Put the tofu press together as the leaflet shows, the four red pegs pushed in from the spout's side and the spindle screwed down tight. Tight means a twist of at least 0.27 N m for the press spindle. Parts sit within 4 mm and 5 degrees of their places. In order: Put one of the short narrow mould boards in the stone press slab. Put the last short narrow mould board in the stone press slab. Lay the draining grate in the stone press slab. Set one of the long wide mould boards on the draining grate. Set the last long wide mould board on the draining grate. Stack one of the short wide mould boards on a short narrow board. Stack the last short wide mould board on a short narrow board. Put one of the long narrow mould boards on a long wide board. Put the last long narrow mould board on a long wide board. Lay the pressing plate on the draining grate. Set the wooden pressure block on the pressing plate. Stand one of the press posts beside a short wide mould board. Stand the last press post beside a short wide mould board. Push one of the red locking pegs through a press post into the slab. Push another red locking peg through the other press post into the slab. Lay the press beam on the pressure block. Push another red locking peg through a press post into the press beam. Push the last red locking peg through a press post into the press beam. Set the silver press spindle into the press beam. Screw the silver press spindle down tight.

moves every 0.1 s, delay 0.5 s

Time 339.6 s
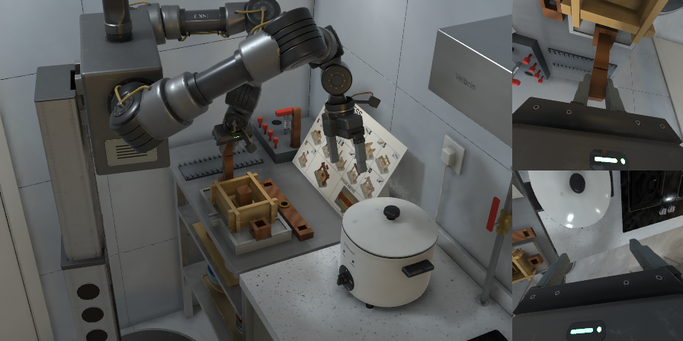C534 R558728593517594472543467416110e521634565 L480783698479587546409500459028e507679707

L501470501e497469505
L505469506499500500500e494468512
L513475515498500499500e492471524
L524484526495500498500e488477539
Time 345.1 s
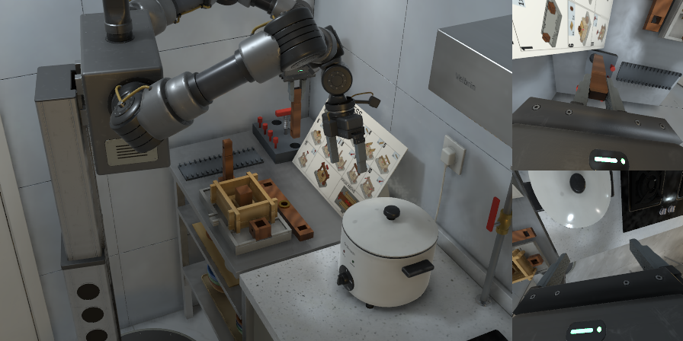C534 R558728594517594472543467416110e522634565 L536767752500600501407501464026e481674763

L483494437499499500500e518485473
L482496437e520492470
L482498437e521498469
L483500437499499501500e523501464
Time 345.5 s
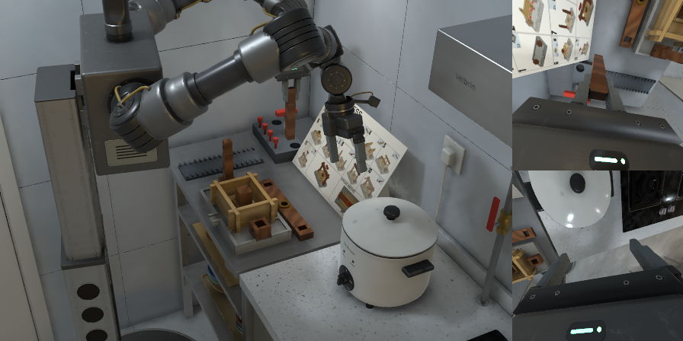C534 R558728593517594472543467416110e521634565 L529757730501600501407501463026e481668761

L484501438e523502460
L484502437e523503454
L483504437500499500500e522505450
L482506438e519505448
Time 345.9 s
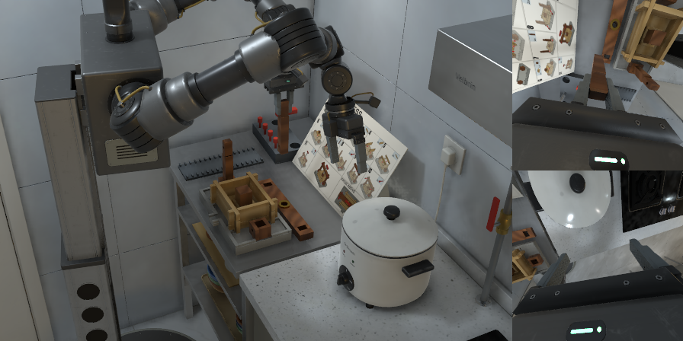C534 R558728593517594472543467416110e521634565 L523755704501600500408501462026e488662751

L482508438499499500500
L483513440
L485517444
L488522456
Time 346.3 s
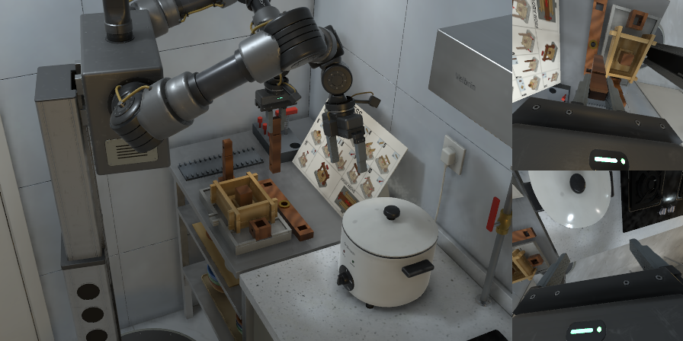C534 R558728594517594472543467416110e521634565 L516756678500600500408500461026e498663734

L491525467
L495522481
L498516492
L499509499
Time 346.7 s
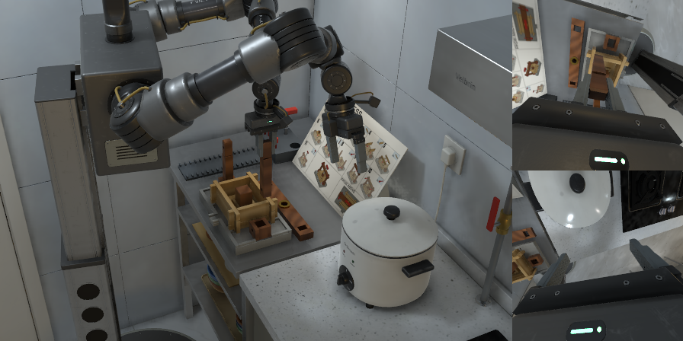C534 R558728593517594472543467416110e521634565 L509760653500600500409500459026e505666712

hold
hold
hold
hold
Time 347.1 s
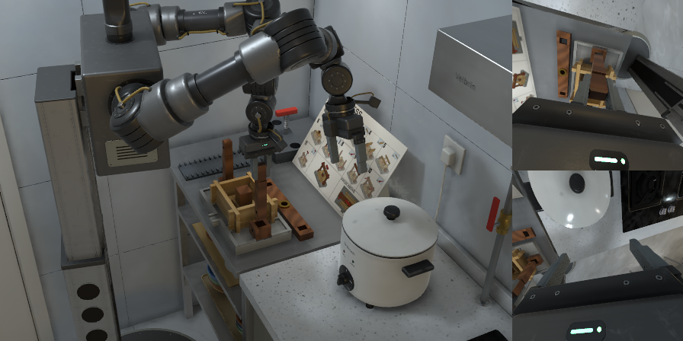C534 R558728593517594472543467416110e521634565 L506769641500600500409500459026e507675697

L500500500501499500500
L500501500
L500503499501499500500
L499504499
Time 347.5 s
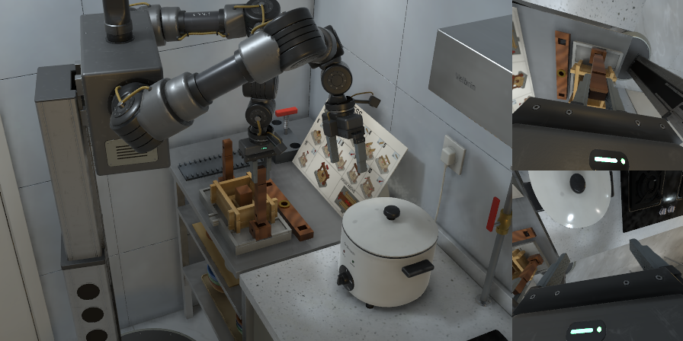C534 R558728593517594472543467416110e521634565 L506771641500600499409500459026e507677696

L499505500
L500505500
L500505500
L500505500
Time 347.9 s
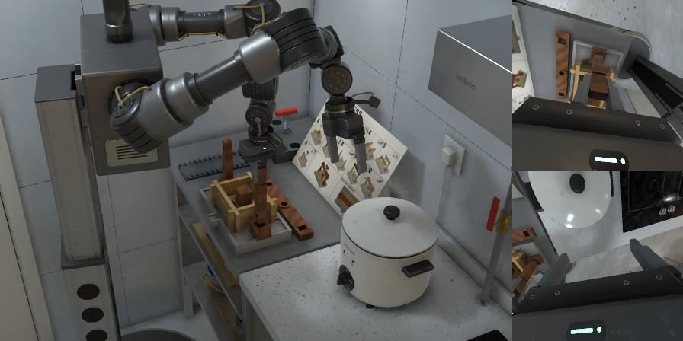C534 R558728593517594472543467416110e521634565 L506771641500600500409500459026e507677696

L500505500e500501498
L500505500e500500498
L500505500
L500506500
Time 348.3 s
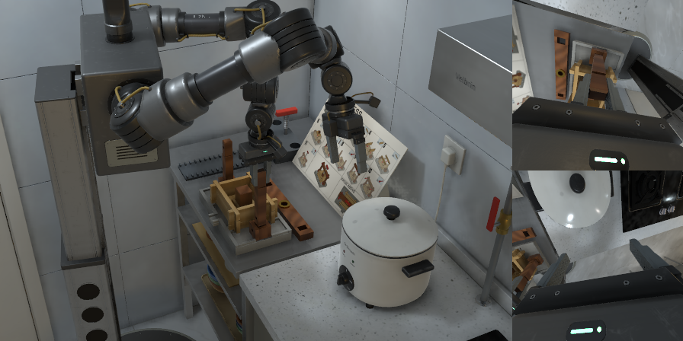C534 R558728593517594472543467416110e521634565 L506774640500600501409500458026e508679695

L500505500
L500505500
L500505500
L500505500
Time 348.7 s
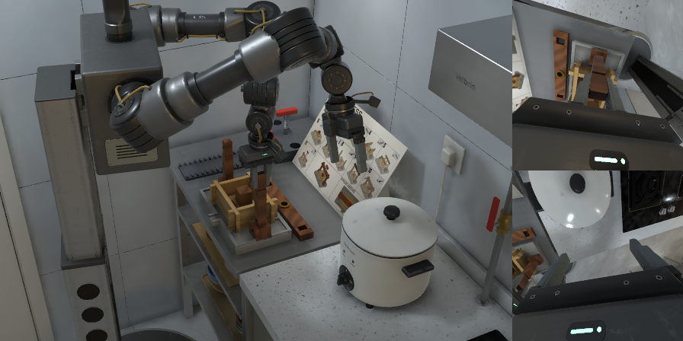C534 R558728593517594472543467416110e521634565 L506776641500600501409500458026e508679694

L500505500
L500505500
L500505500
L499506500
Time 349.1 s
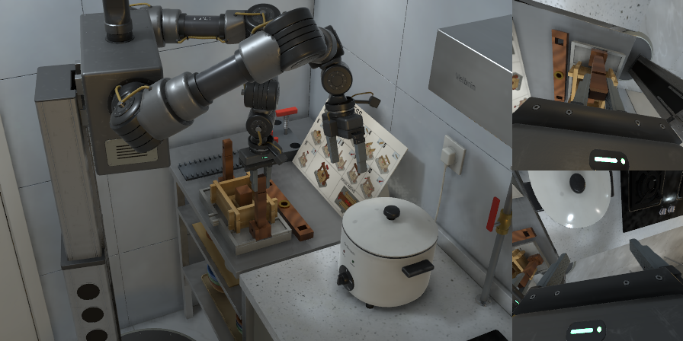C534 R558728593517594472543467416110e521634565 L506778641500600501409500458026e508681694

L499506500
L500505500
L500505501
L500505500
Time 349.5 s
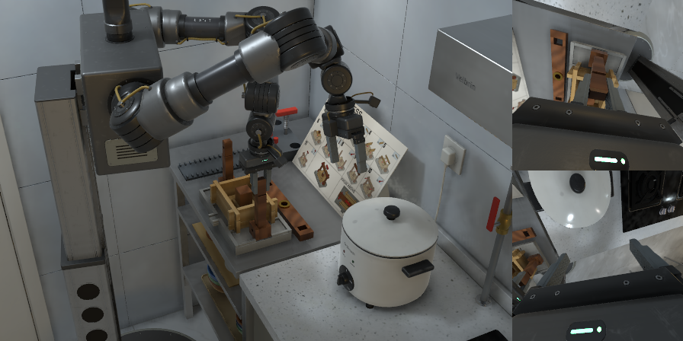C534 R558728593517594472543467416110e521634565 L506780641500600501409500458026e508683694

L500504500
hold
hold
L500500500
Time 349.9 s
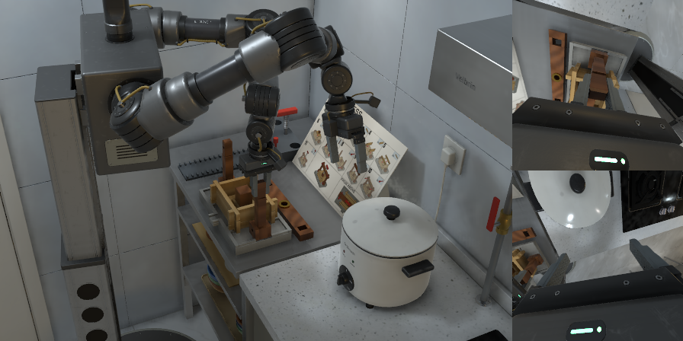C534 R558728593517594472543467416110e521634565 L506783641500600501409500458026e508685693

hold
hold
hold
L500500500500500500514
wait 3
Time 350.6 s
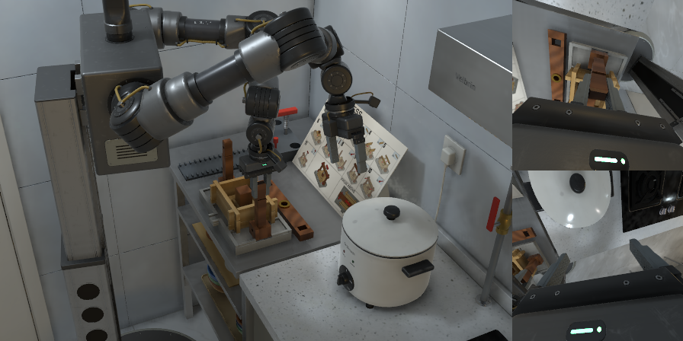C534 R558728593517594472543467416110e521634565 L506784641500600501409500458026e508686693

hold
hold
L499497500
L499491500
L500482501
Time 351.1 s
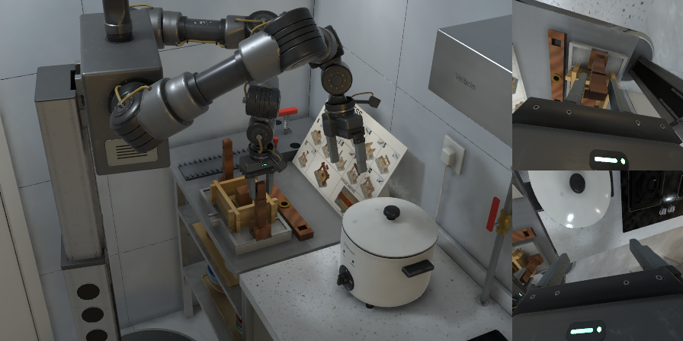C534 R558728593517594472543467416110e521634565 L506784640500600501409500458040e508686693

L500474501
L500469497499501500500
L501469489496502499500
L502473479493503498500
L503484468491504498500
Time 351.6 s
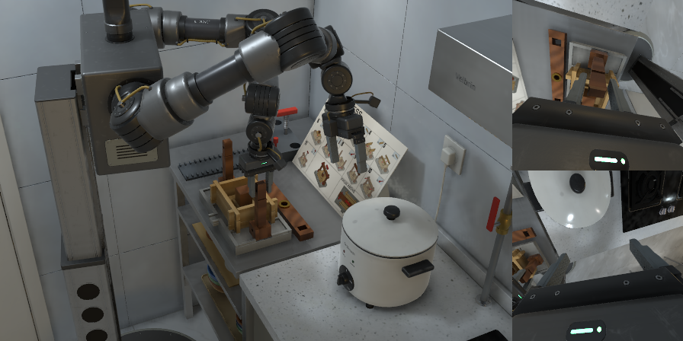C534 R558728593517594472543467416110e521634565 L506782641500600501409500458040e508685693

L503493464492504498500e500499488
L503498470495503499500e499500483
L502499481498501499500
L501500491
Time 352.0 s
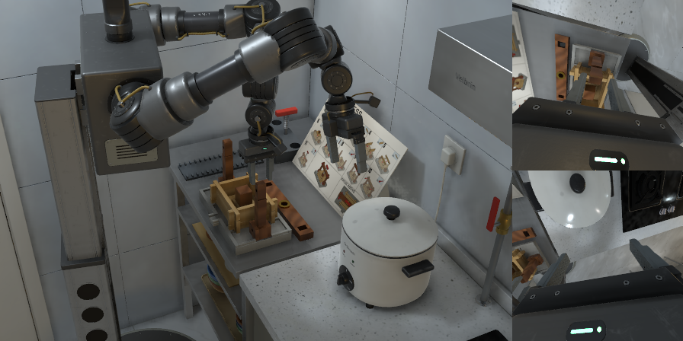C534 R558728593517594472543467416110e521634565 L506769638501600497408500460040e507677695

hold
hold
hold
hold
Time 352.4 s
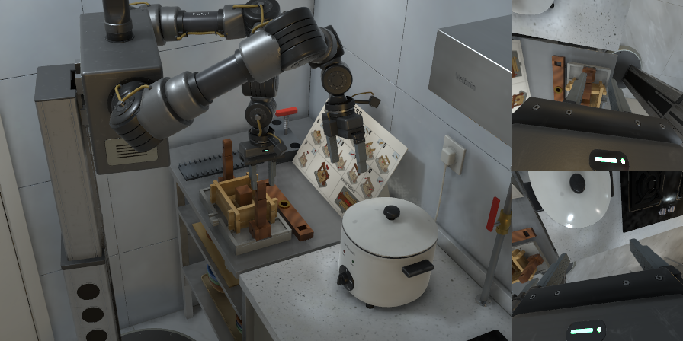C534 R558728593517594472543467416110e522634565 L508766625503599488407498465040e507675691

B495500501
B485500502
B473500503
B463500504
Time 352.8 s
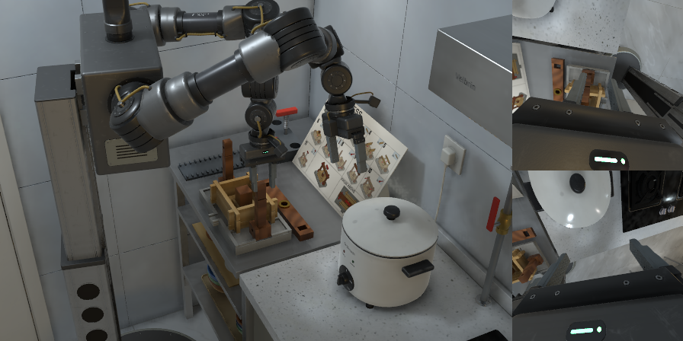C534 R558728593517594472543467416110e521634565 L508766624503599487407499464040e507675689

B452500505
B444500507
B439500508
B437499508
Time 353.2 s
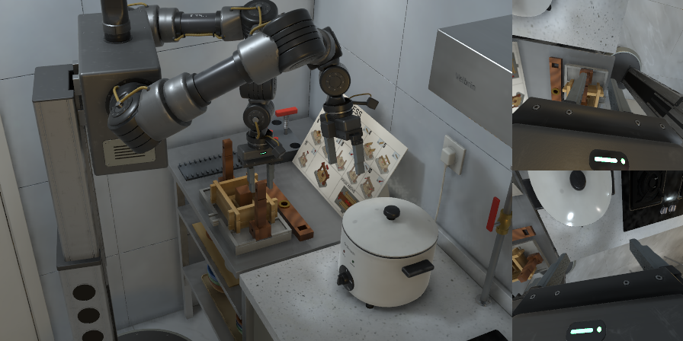C534 R556729593517595472543467416110e519634565 L505767623503599487407498464040e504675689

B435499508
B438500506
B442500505
B450500506
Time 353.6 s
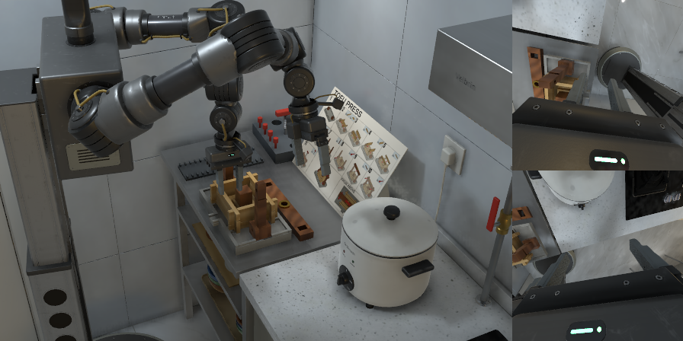C534 R533728590518594472544467417110e500634562 L482766620504599487407499462040e484675686

B459500505
B470500504
B481500503
B492500502
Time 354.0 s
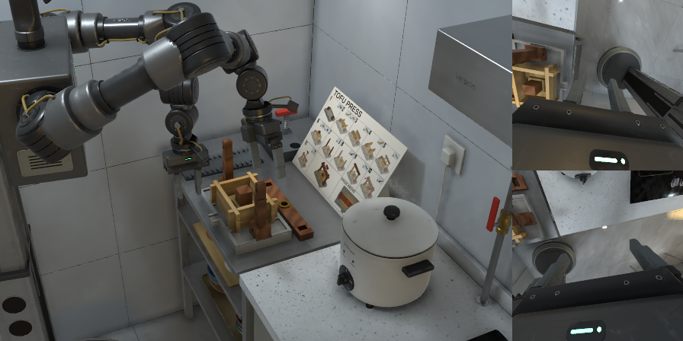C534 R507728587518594472546467417110e475634558 L456766615504599488408499461040e456675681

B499500509
B501500519
B501500522
B500500514
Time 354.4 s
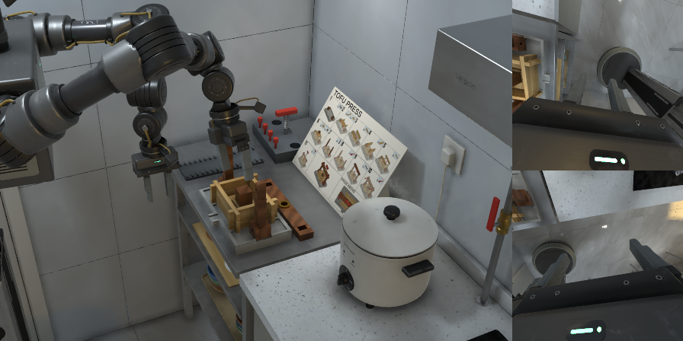C534 R491728584519594473547467418110e458634554 L439766612505599488409499459040e437675678

hold
hold
hold
hold
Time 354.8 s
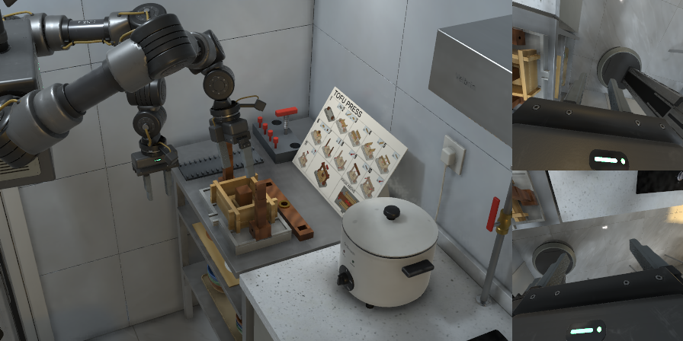C534 R493728590519595474550467420110e458634557 L440766615504599488410499456040e433675680

hold
hold
hold
hold
